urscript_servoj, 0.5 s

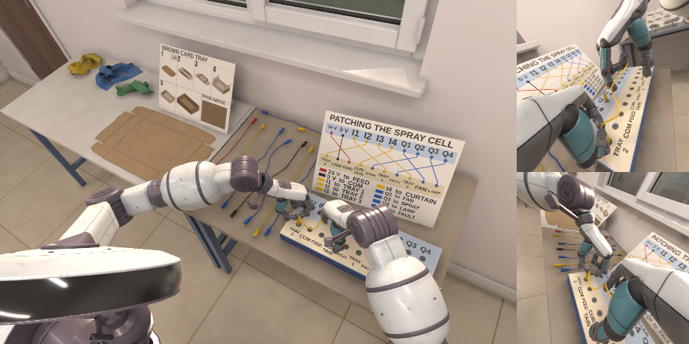R joints 61 43 -34 121 62 -78 10, 619 -102 146, -11 10 -99, 71 71 -1, 49, tips 21 10 153, 22 105 155, 9 54 93. L joints 70 43 -54 113 62 -57 14, 654 24 85, -9 -22 -97, -70 70 -9, 0, tips 25 -46 133, 28 -65 135, 9 -56 79. Torso joints 422. Base. Camera 165 -299 1084, 46 43 -78, 54 -83 -14
servoj([1.0667, 0.7421, -0.6010, 2.1163, 1.0770, -1.3596, 0.1698]) # right
rq_move(151) # right
set_thumb([0.021, 0.010, 0.153]) # right
set_index([0.022, 0.105, 0.155]) # right
set_middle([0.009, 0.054, 0.093]) # right
servoj([1.2248, 0.7445, -0.9497, 1.9671, 1.0745, -0.9935, 0.2454]) # left
rq_move(255) # left
set_thumb([0.025, -0.046, 0.133]) # left
set_index([0.028, -0.065, 0.135]) # left
set_middle([0.009, -0.056, 0.079]) # left
set_torso([0.422])
set_base([0.000, 0.000, 0.0000])

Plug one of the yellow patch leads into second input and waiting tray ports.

servoj([1.0682, 0.7409, -0.6016, 2.1136, 1.0769, -1.3598, 0.1688]) # right
set_thumb([0.022, 0.010, 0.153]) # right
set_middle([0.008, 0.054, 0.093]) # right
servoj([1.2207, 0.7343, -0.9822, 2.0087, 0.8984, -1.0296, 0.2991]) # left
rq_move(254) # left
set_thumb([0.024, -0.050, 0.132]) # left
set_index([0.029, -0.060, 0.132]) # left
set_base([0.000, 0.000, -0.0002])
